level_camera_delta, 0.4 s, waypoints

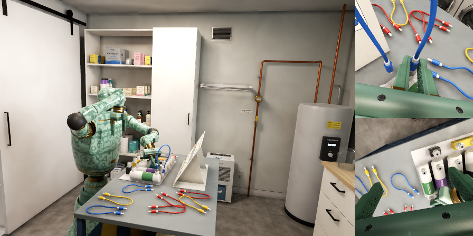R -346 336 1351, 0 100 0, 30 0 95, 110. L -104 529 1315, 40 50 -77, -89 1 -46, 13. Base. Camera 642, 1 17 98, 100 -4 0

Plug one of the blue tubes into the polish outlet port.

R500500499 L500508500500500502487 B500500500
